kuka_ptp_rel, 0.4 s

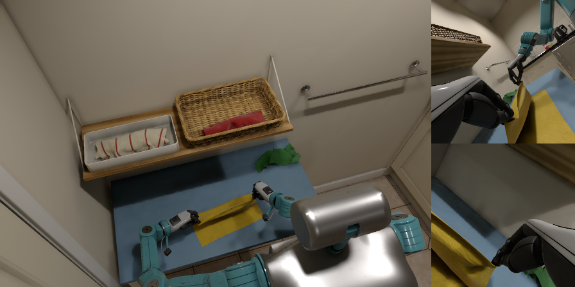R joints 38 16 -70 102 -13 -65 72, 478 33 99, 31 20 -93, 92 16 35, 0, tips 9 52 121, 20 40 121, 3 57 129. L joints 23 55 -34 68 144 -68 -101, 431 308 98, 12 -61 -78, -35 71 -61, 0, tips 14 -47 123, 22 -50 125, 3 -47 125. Torso joints 352. Base. Camera -164 346 1386, 60 -14 -79, -27 -96 -3

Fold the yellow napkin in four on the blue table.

R: PTP_REL {A1 -6.56, A2 1.14, A3 -2.84, A4 -1.64, A5 -13.37, A6 5.01, A7 7.25}
L: PTP_REL {A1 -5.69, A2 -3.34, A3 4.97, A4 -3.25, A5 -2.57, A6 -5.24, A7 -10.80}
